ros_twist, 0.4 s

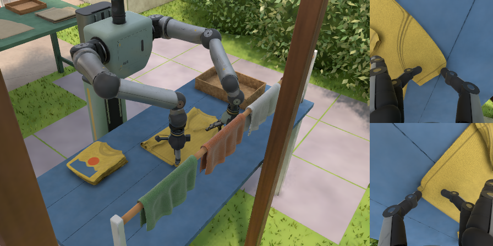R 550 -170 816, -5 5 -100, -71 70 7, 39, tips 0 -29 145, 23 103 129, 0 28 147, -23 100 131. L 646 113 815, -7 0 -100, 97 22 -6, 39, tips 0 29 145, 23 -97 134, 0 -28 147, -23 -102 129. Base. Camera 1270 -1086 1908, -47 64 -61, 79 61 3

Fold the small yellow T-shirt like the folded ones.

right_twist: {linear: {x: 0.000, y: 0.001, z: -0.010}, angular: {x: 0.00, y: 0.00, z: 0.00}}
right_gripper: {position: 0.039}
right_thumb: {thumb_x: 0.000, thumb_y: 0.000, thumb_z: 0.000}
right_index: {index_x: 0.000, index_y: 0.000, index_z: 0.000}
right_middle: {middle_x: 0.000, middle_y: 0.000, middle_z: 0.000}
right_ring: {ring_x: 0.000, ring_y: 0.000, ring_z: 0.000}
left_twist: {linear: {x: 0.001, y: -0.001, z: -0.011}, angular: {x: 0.00, y: 0.00, z: 0.00}}
left_gripper: {position: 0.040}
left_thumb: {thumb_x: 0.000, thumb_y: 0.000, thumb_z: 0.000}
left_index: {index_x: 0.000, index_y: 0.002, index_z: 0.003}
left_middle: {middle_x: 0.000, middle_y: 0.000, middle_z: 0.000}
left_ring: {ring_x: 0.000, ring_y: 0.000, ring_z: 0.000}
cmd_vel: {linear: {x: 0.000, y: 0.000}, angular: {z: 0.000}}
